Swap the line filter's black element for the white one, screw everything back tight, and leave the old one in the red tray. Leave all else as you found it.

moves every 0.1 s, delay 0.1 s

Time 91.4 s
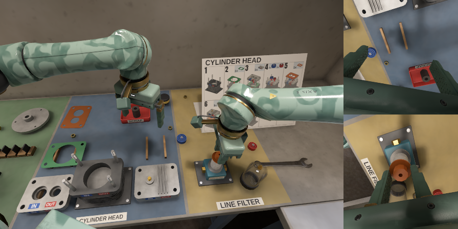C546 R537614316500600500485500599034e595532281 L479595337500600500407500538110e409542320 E519547

R500499500499441500500
R500499500499440500500
R500500499500439500500
R500500499500440500500
R500500500500442500500
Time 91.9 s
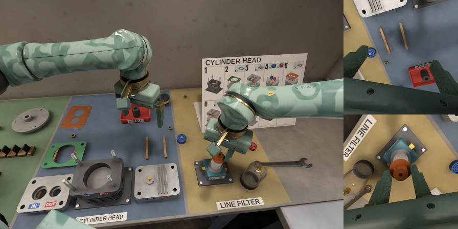C546 R537614316500600500406500534034e593527281 L479595337500600500407500538110e409542320 E519547

R500500500500450500466
R500501499500482500500
R500500499500518499500
R500500499500544500500
R500500499500556500500
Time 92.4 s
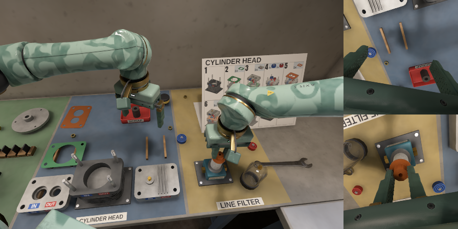C546 R537614317500600500400500503024e592526282 L479595337500600500407500538110e409542320 E519547

R500500499500562500500e505511499
R500500499500563500500
R500500499500562500500
R500500499500562500500
R500500500500562500500
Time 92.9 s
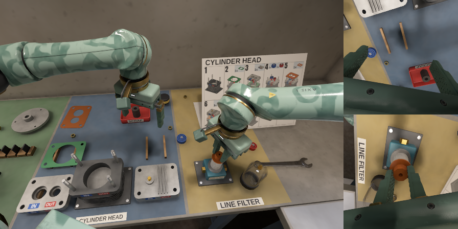C546 R537614316500600500457500590024e594530281 L479595337500600500407500538110e409542320 E519547

R500500500501563500500
R500500500501562500500
R499500500501563500500
R500500500501562500500
R500500500501562500500
